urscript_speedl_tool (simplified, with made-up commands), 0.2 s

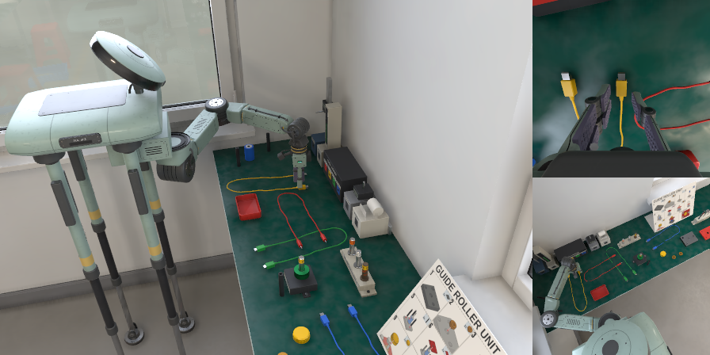R 72 1136 1638, 0 100 0, 2 0 -100, 34. Base. Camera 1175, -3 56 83, 100 6 0

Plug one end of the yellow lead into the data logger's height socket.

speedl(in_tool([0.000, 0.000, 0.064, 0.00, 0.00, 0.00]), a=5)
rq_move(182)
set_base([0.000, 0.000, 0.00])
